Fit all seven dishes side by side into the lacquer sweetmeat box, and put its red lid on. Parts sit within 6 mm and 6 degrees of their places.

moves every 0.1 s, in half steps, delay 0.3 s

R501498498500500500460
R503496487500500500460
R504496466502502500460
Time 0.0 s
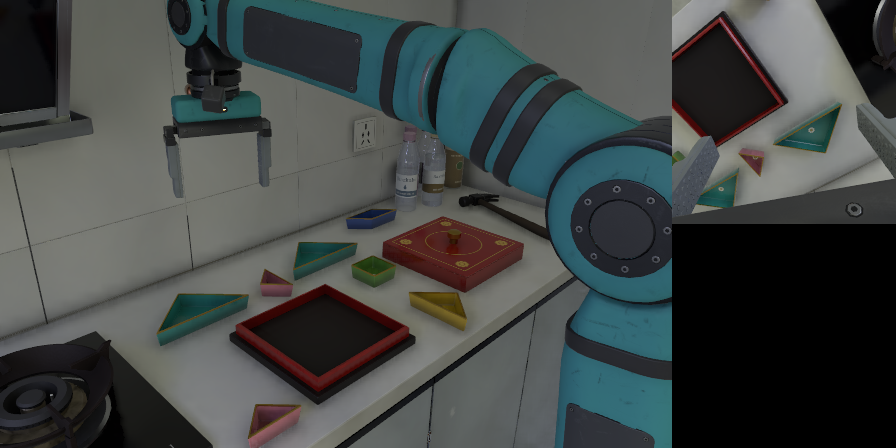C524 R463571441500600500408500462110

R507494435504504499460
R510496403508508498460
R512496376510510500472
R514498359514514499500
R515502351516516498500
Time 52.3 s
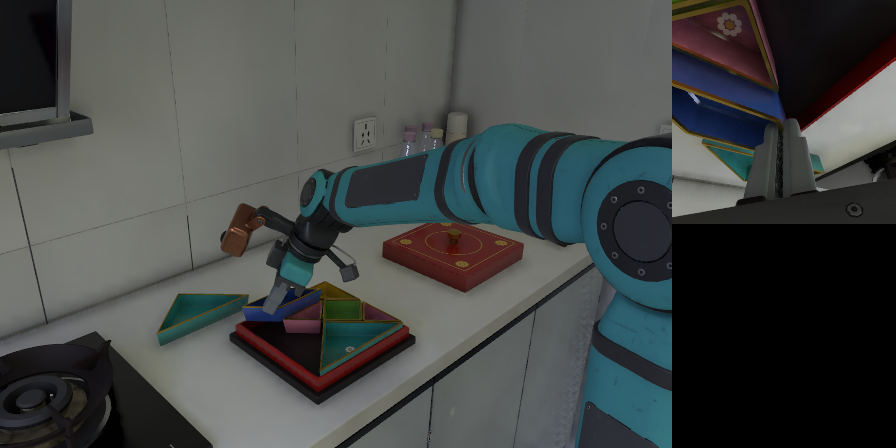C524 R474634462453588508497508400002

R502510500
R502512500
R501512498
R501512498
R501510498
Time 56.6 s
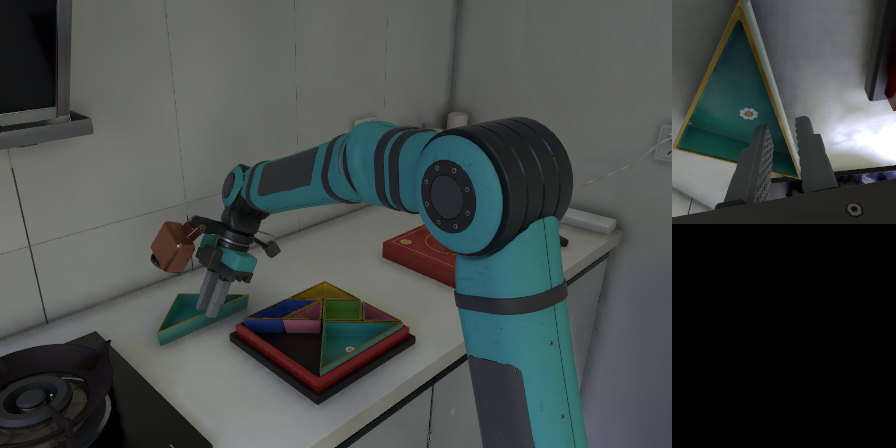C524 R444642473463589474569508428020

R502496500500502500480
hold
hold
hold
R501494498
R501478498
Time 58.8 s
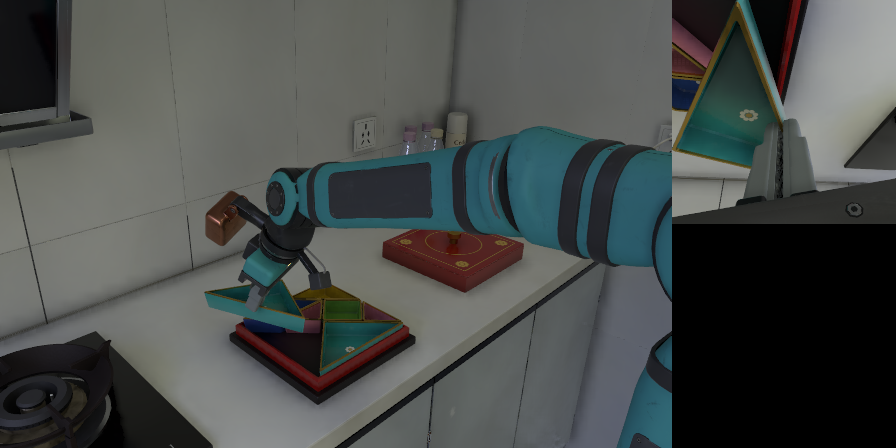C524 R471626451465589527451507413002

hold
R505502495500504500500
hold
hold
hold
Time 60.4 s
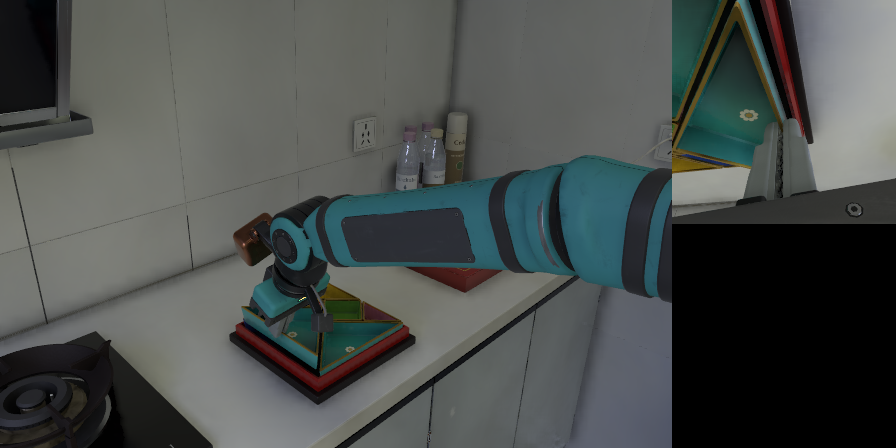C524 R480633444475589538428509431002

R500510500
R500510498
R501510498
R501512498
R501512498
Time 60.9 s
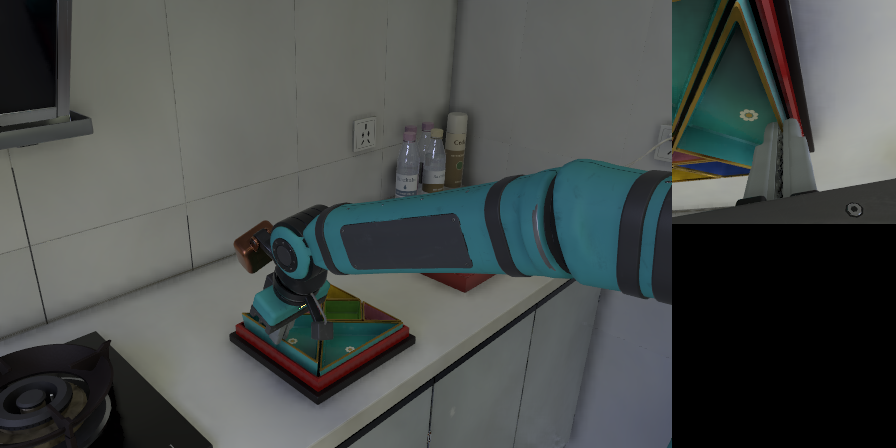C524 R480636444475589538428509431002

R502510500
hold
hold
hold
R501500498500500500540
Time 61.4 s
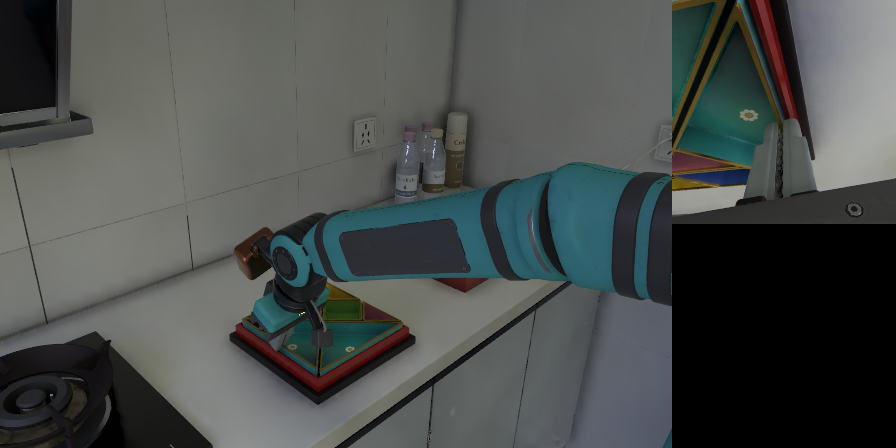C524 R480639444475589538428509431002

R501500498500500500540
R501498498500500500540
R500498500500500500520
hold
hold
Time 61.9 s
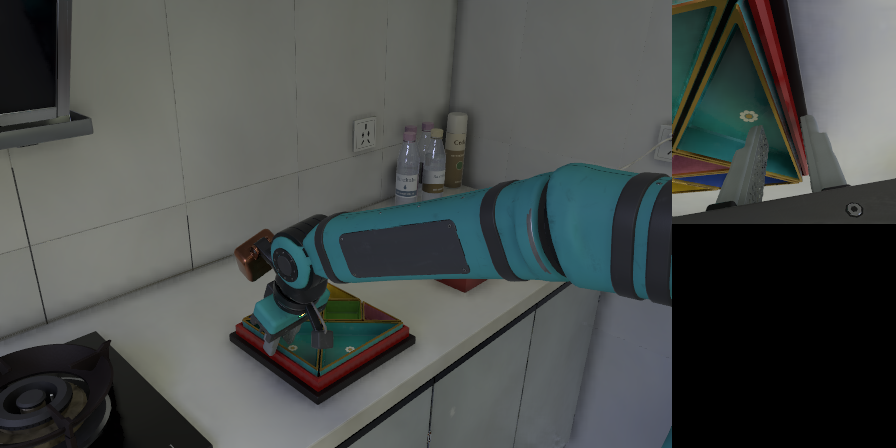C524 R480639444475589538428509431038

R505486495
R511466485
R529436485500502500500
R554412494500506500500
R581408522500510502500
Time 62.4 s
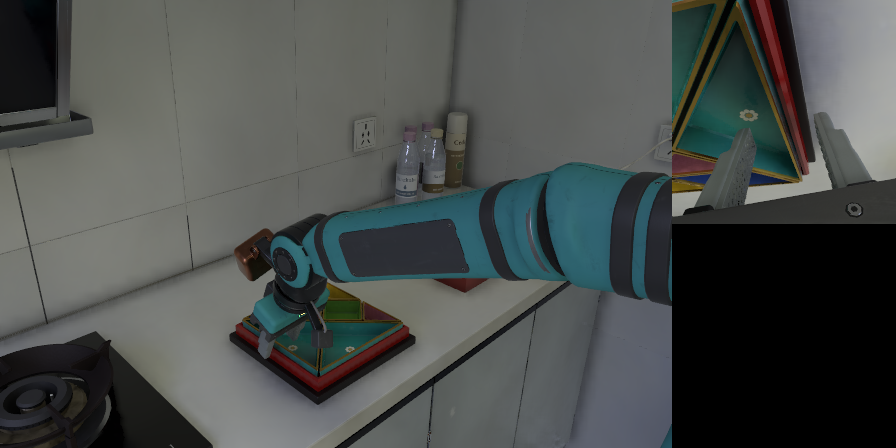C524 R480638444475589537428509431047

R602424560499512502500
R614452593499514502500
R617476616499516502500
R619492624499520502500
R618496629499520502500
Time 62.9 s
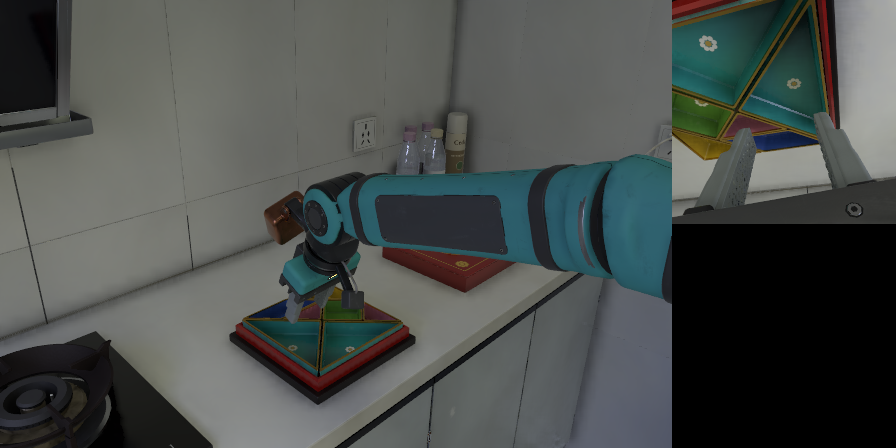C524 R494623448476589538424508435047

R618500629498522500500
R619500631500522500500
R619500631500522500500
R619500631500522502500
R617498631500522502500
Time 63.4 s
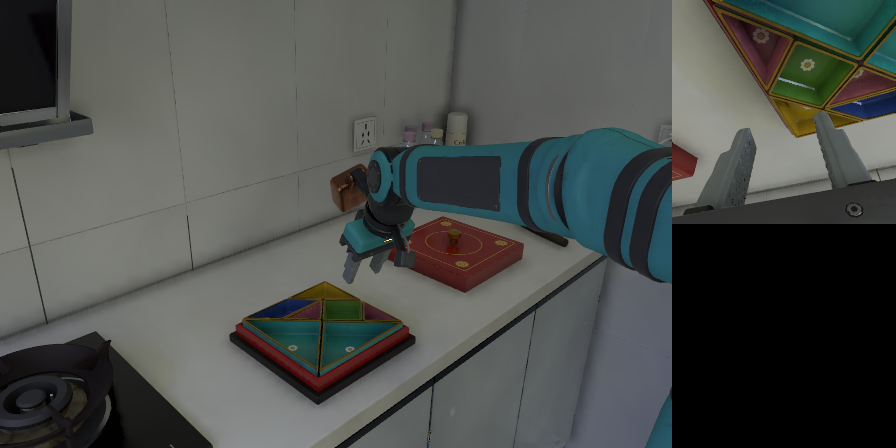C524 R517621474479590539416505445047

R617500631500522502500
R617500631500522502500
R619500631500522502500
R619500631500520502500
R616500629500518502500
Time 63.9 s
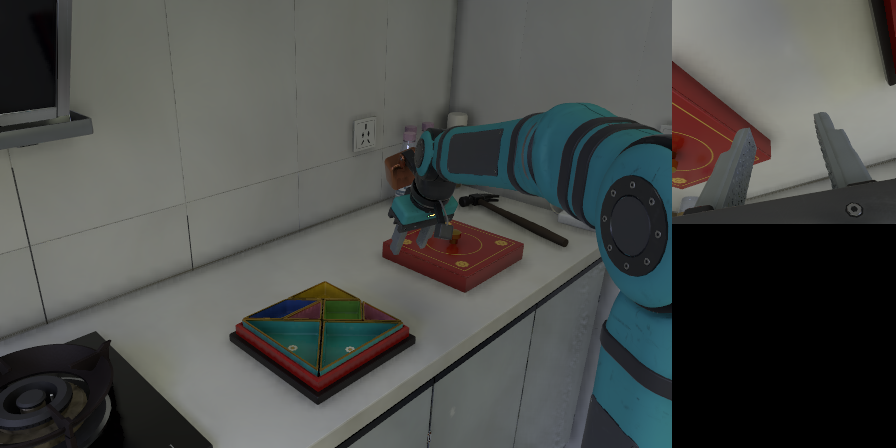C524 R540621500484590541409503458047

R610508628500516502500
R601518624500514502500
R578532607500512502500
R550542581
R522538550502504500500
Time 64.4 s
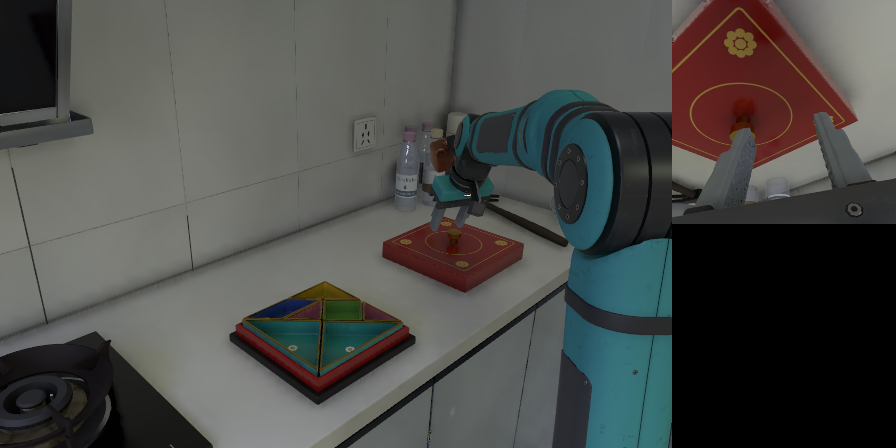C524 R563621527487589543404500470047

R506524525
hold
hold
hold
hold
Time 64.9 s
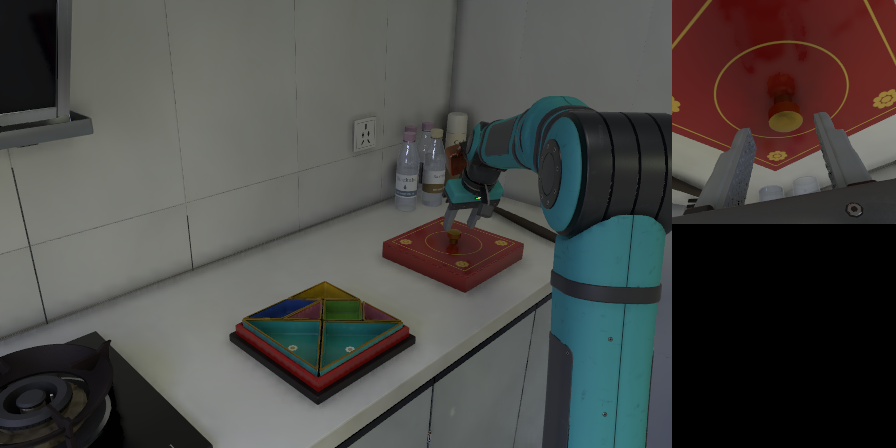C524 R572629541488589543403500475047

hold
hold
R497496497
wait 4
R497514505500502500500
R495530513
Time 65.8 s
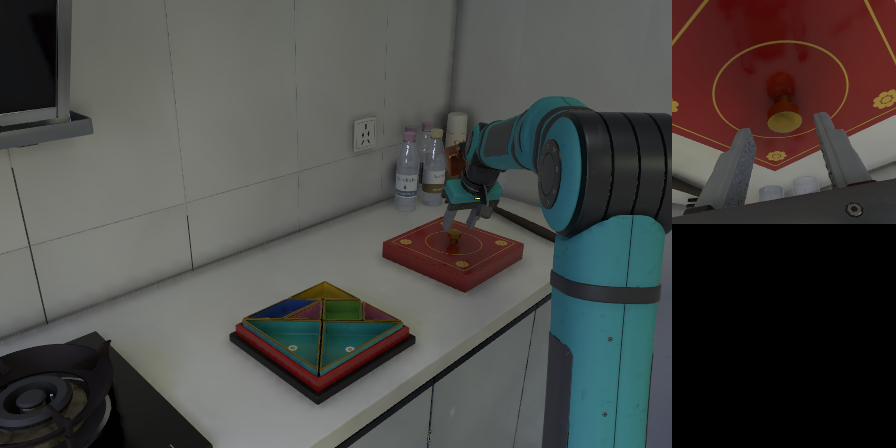C524 R571629541489589544403500475047

R493544522
R493544522
R495532515
hold
hold
hold
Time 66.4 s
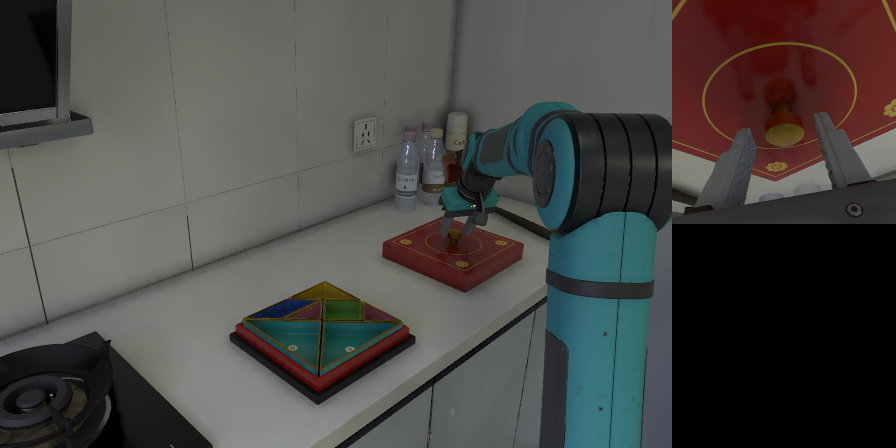C524 R571635544489589543403500475047

R497496497502500500460
R498496499502500500460
R500496498500500500460
R500498498500500500471
R500494498
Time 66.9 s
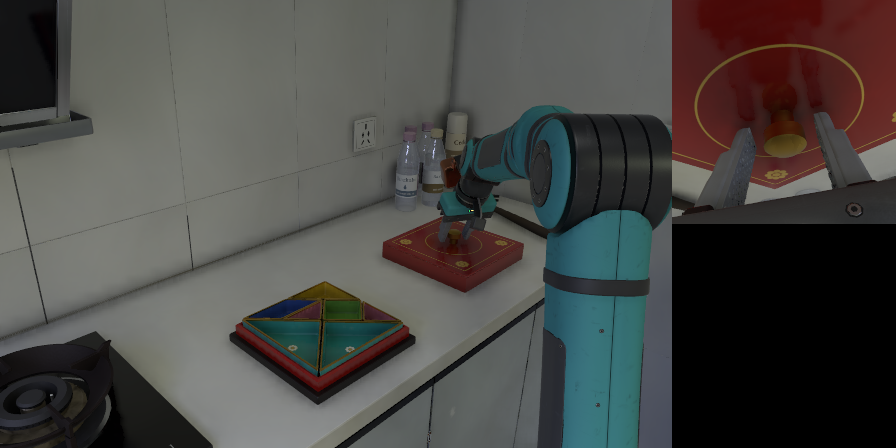C524 R570637545489589544403500475046

R499478496
R497456495
R488424484
R475402471
R452400445
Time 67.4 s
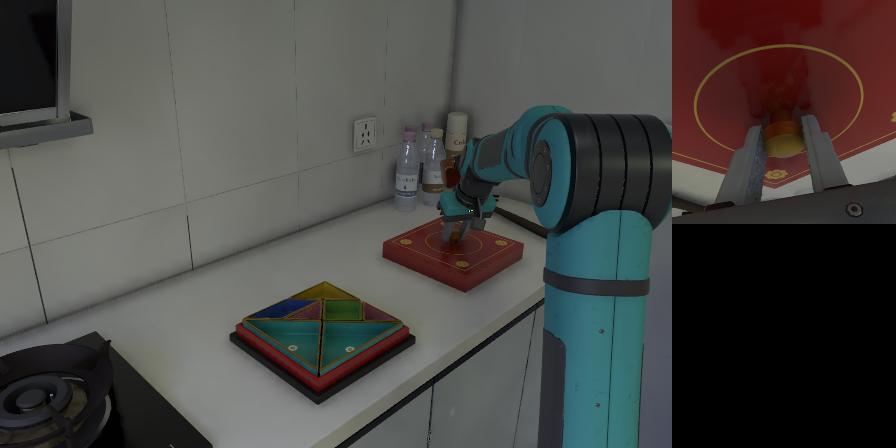C524 R570637545489589544403500476029

R433414423
R416440403
R407466392
R402484389
R400494388
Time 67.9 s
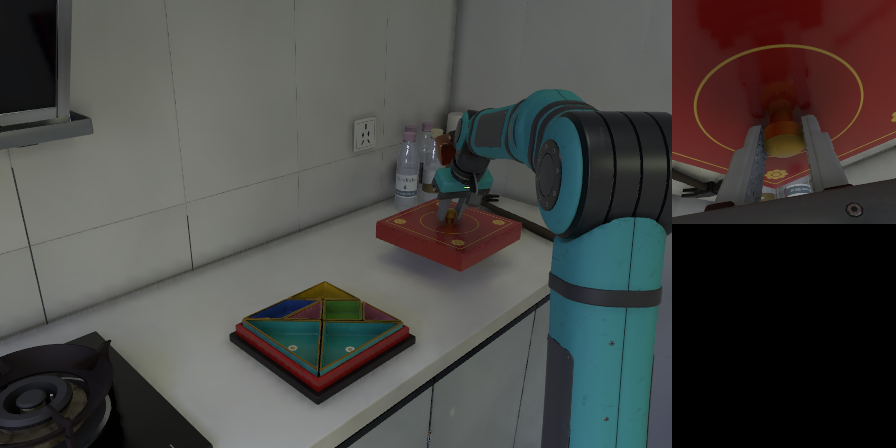C524 R564621538489589544403500476029

R400496388
R400496386
R400496386
R400496386
R402496385
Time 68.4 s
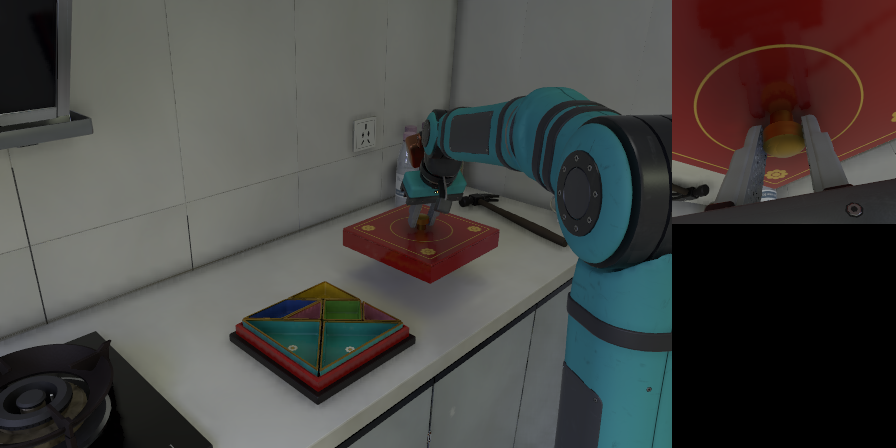C524 R545617516489589544403500476029

R402496387
R402496387
R400498388
R400498388
R402500389
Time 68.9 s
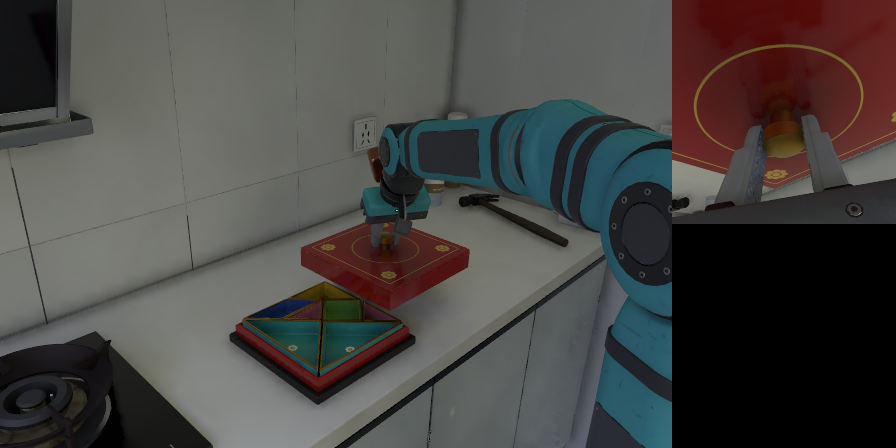C524 R525617493490589544403501476029

R408508396
R419518408
R441532434
R466538461
R486530483
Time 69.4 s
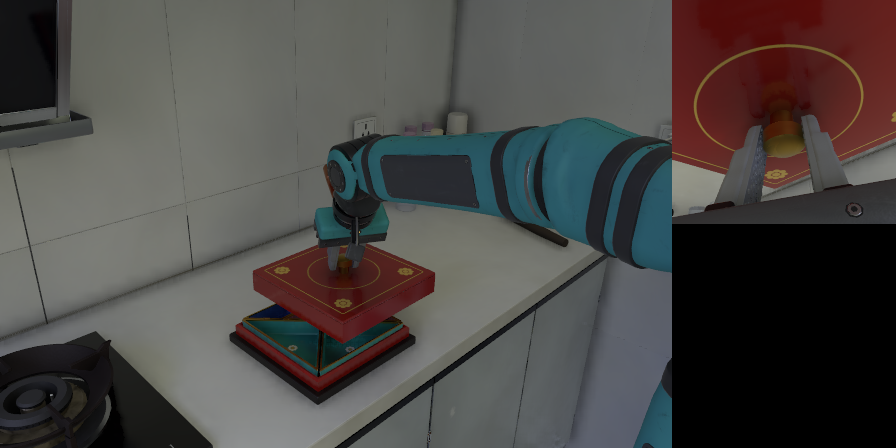C524 R505617471490589544403501476029

hold
hold
hold
R501496498
hold
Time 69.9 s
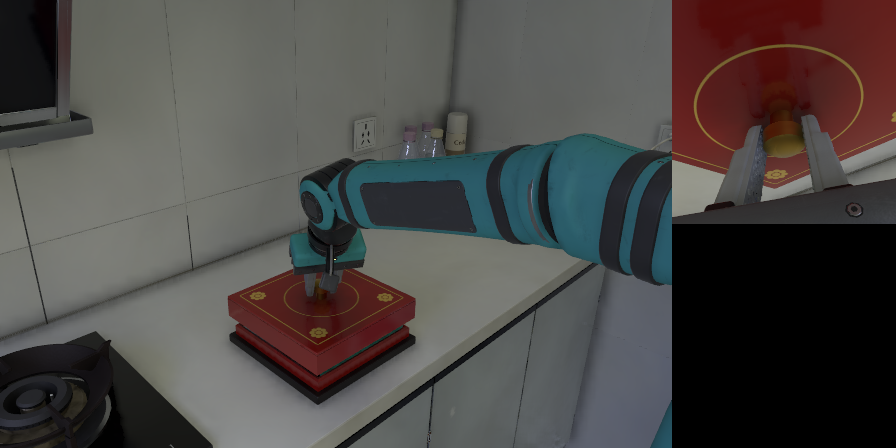C524 R497624462489589544403500476029

hold
hold
R504496499
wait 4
R501498498
R501504498
R500508500
R500510500
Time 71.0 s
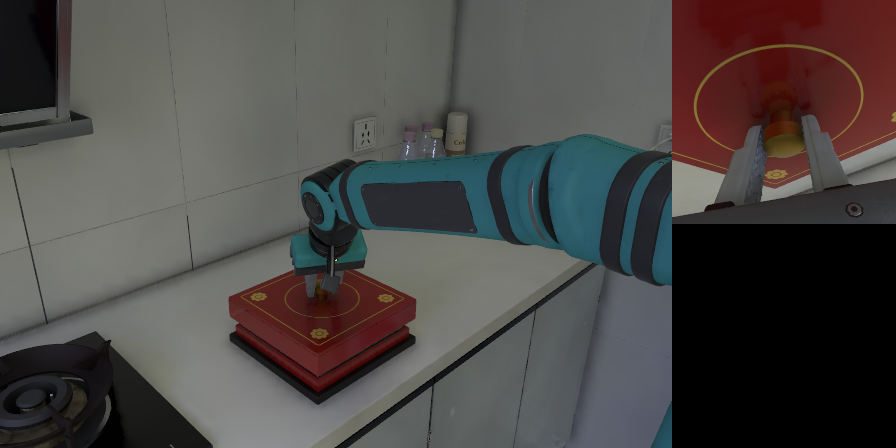C524 R497624462489589544403500475029

R500510500
R502510500
R501510498
R501512498
R501512498
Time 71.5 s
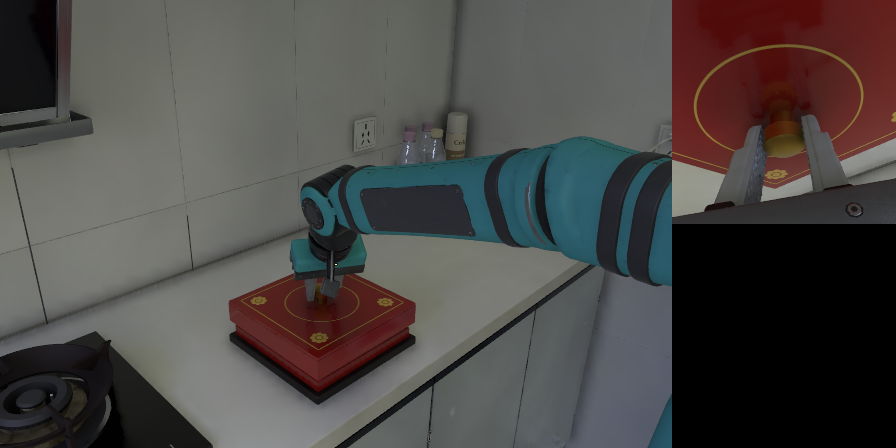C524 R497626462489589544403500475029

R501512498
R501510498
R500510498
R500510498
R500510500
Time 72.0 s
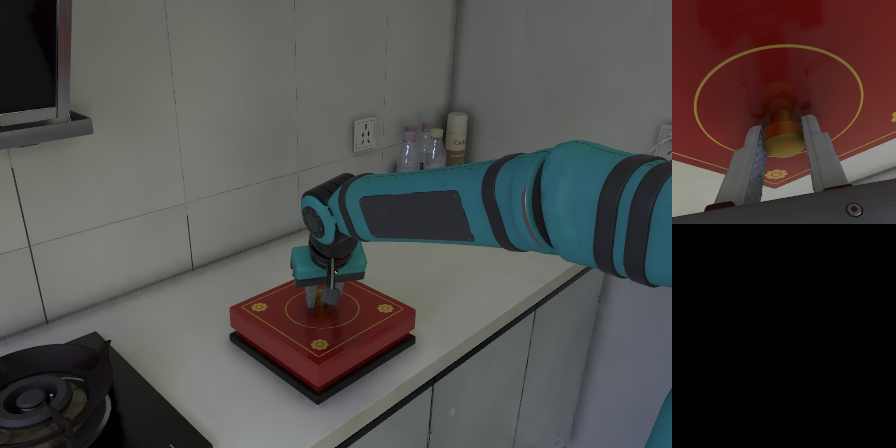C524 R497630462489589544403500475029

R501510498
R501510498
R501508498
hold
hold
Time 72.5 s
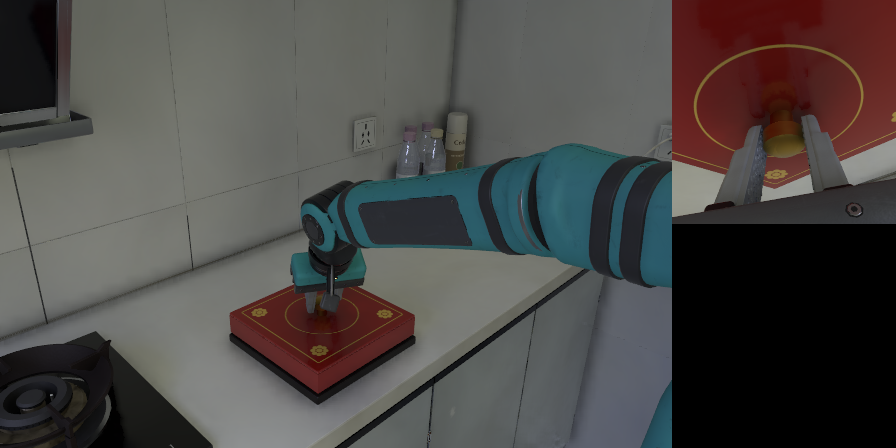C524 R497632462489589544403500475029

R501496498
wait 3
R500498500500500500540
R500498500500500500540
R500498500500500500529
hold
R501496498
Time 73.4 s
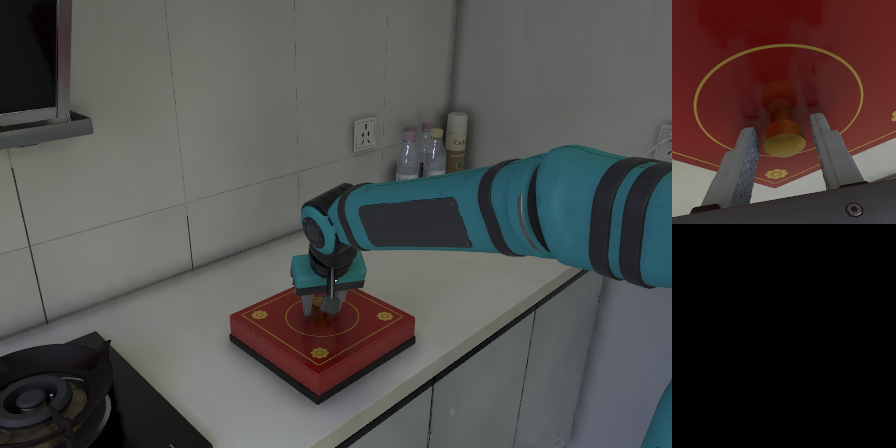C524 R497633462489589544403500476052

R504486491
R506472482
R509446469
R514420456
R521398442
R529386432
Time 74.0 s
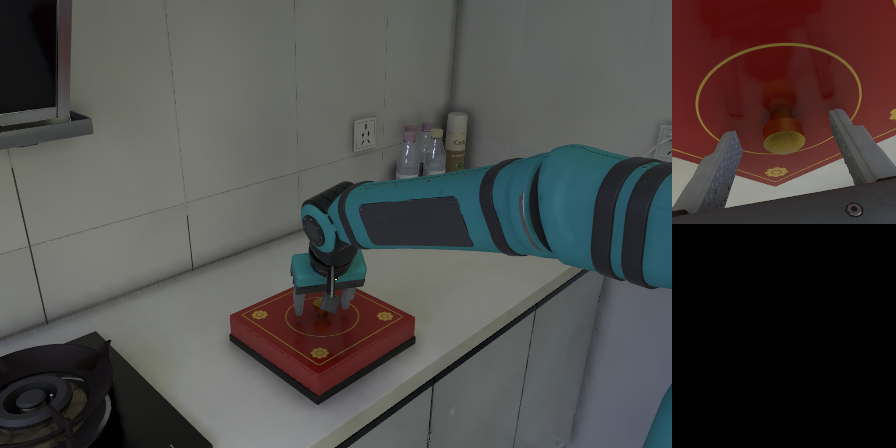C524 R497632461489589544403500476070

R535390428
R537398430
R532418441
R526438455
R516462472
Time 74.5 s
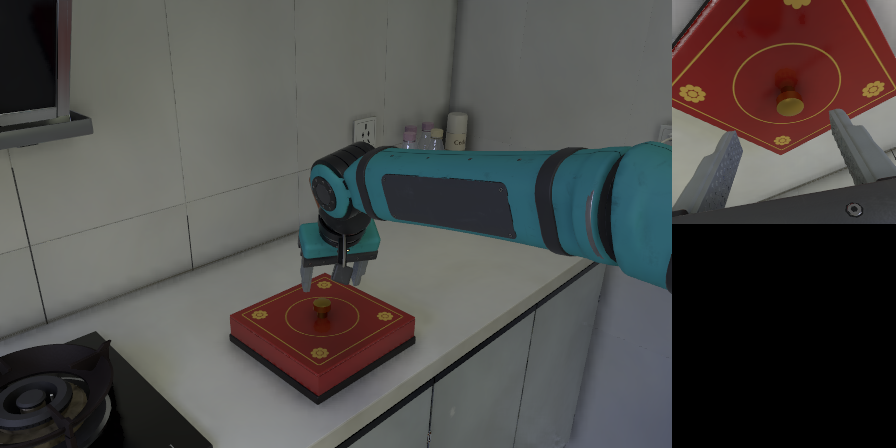C524 R502613450489589544403500476070

R509480486
hold
hold
hold
hold
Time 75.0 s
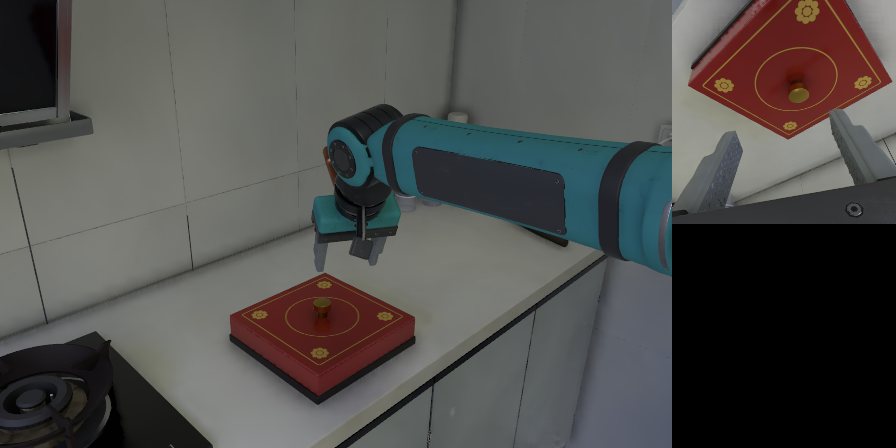C524 R507601442489589544403500475070

hold
hold
hold
hold
hold
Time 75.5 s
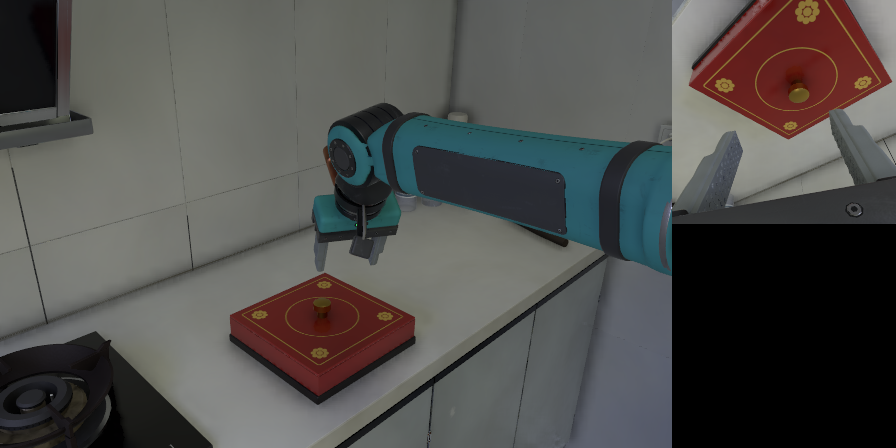C524 R507601442489589544403500475070

hold
hold
hold
hold
hold
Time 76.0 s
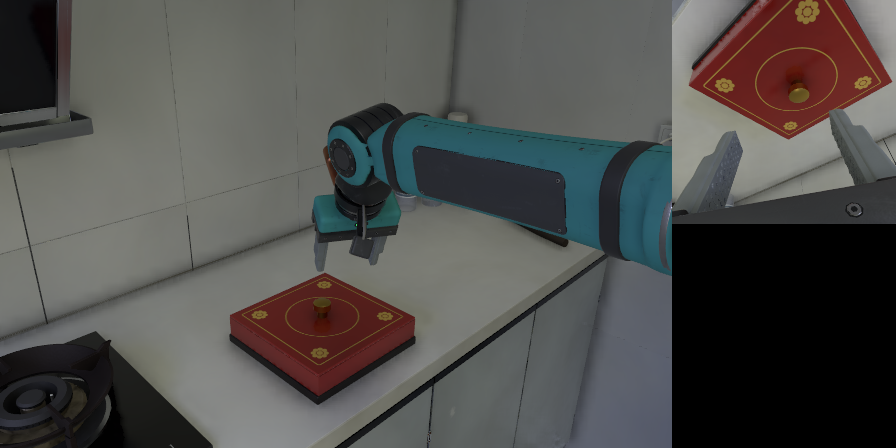C524 R507601442489589544403500476070

done
